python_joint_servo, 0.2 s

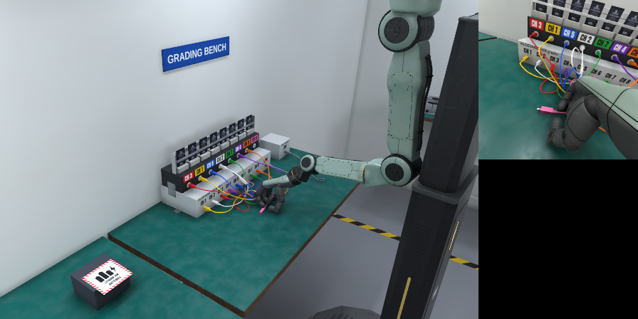R joints 4 -16 93 30 -43 -13, 455 87 1, 0 36 -93, 100 2 1, 10, tips 23 35 127, 24 75 129, 8 52 88, -13 49 79. Torso joints 805. Base. Camera -301 1133 860, 58 -68 -45, -75 -66 2
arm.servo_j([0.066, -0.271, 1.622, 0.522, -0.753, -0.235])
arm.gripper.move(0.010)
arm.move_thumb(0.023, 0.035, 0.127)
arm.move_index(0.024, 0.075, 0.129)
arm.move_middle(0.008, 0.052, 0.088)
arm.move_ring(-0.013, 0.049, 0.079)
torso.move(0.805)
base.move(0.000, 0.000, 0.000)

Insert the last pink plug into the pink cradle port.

arm.servo_j([0.085, -0.285, 1.699, 0.507, -0.813, -0.218])
arm.gripper.move(0.000)
arm.move_thumb(0.023, 0.042, 0.126)
arm.move_index(0.024, 0.071, 0.127)
arm.move_middle(0.008, 0.052, 0.087)
arm.move_ring(-0.013, 0.048, 0.078)
